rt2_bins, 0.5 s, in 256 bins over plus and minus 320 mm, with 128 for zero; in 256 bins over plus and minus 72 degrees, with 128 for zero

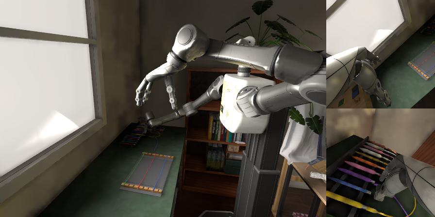R 641 -552 19, 26 -5 -96, -21 -98 0, 4, tips 17 36 122, 18 65 124, 7 47 80, -11 43 71. L 482 380 548, 0 0 -100, -94 34 0, 104, tips 9 10 133, 25 -112 135, 6 -113 135, -11 -113 131. Base. Camera 451 1007 718, 2 -96 -29, -100 -3 2

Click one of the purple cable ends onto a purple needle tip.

0 122 130 131 127 126 131 246 128 128 128 128 128 128 128 128 128 128 128 128 128 128 128 128 128 128 0 128 128 128 128 128 128 128 128 128 128 128 128 128 128 128
